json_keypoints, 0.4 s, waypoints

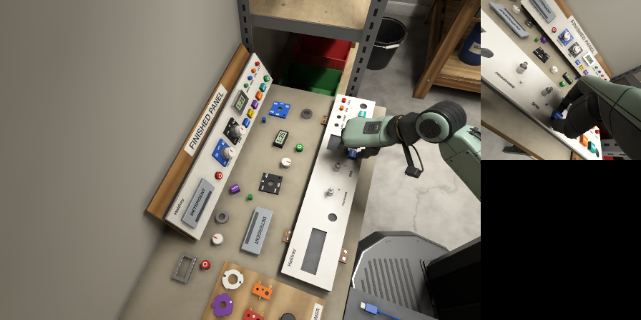R 329 -294 900, -5 -20 -98, 93 -36 3, 6, tips 20 38 148, 21 73 151, 8 53 80, -13 50 71. Camera 562 160 1646, 10 -51 -85, -99 -2 -10
{"arm": {"points": [335.4, -269.4, 1017.4, 317.3, -289.3, 899.7, 341.2, -298.6, 900.5], "thumb": [19.8, 38.3, 148.4], "index": [21.3, 73.4, 150.7], "middle": [8.3, 52.8, 80.4], "ring": [-13.4, 49.7, 71.4]}}

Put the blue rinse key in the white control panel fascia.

{"arm": {"points": [335.5, -269.4, 1016.3, 316.2, -288.9, 898.6, 342.4, -299.2, 899.4], "thumb": [19.6, 36.2, 148.6], "index": [21.3, 74.4, 150.7], "middle": [8.2, 52.9, 79.8], "ring": [-13.5, 49.7, 71.5]}}
